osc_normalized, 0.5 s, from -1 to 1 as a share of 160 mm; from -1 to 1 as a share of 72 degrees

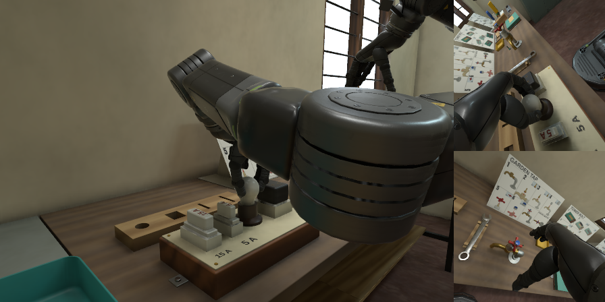R 433 49 300, 0 0 -100, 100 0 0, 96, tips 15 -12 123, 21 106 124, 4 106 125, -13 107 122, -28 104 102. L 404 437 115, 0 -1 -100, -23 97 0, 34, tips 20 -22 124, 25 -70 125, 6 -72 125, -10 -43 56, -22 -42 51. Camera -34 746 276, 85 -50 -17, -51 -86 -1

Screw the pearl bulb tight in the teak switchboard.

[-0.004, 0.003, 0.001, 0.000, 0.000, 0.000, -1.00, 0.000, 0.000, 0.000, 0.000, 0.000, 0.000, 0.000, 0.000, 0.000, 0.000, 0.000, 0.000, 0.000, 0.000, 0.000, -0.005, -0.002, 0.000, 0.001, 0.000, -0.040, 0.62, 0.000, 0.000, 0.000, 0.000, 0.000, 0.000, 0.000, 0.000, 0.000, 0.000, 0.000, 0.000, 0.000, 0.000, 0.000]
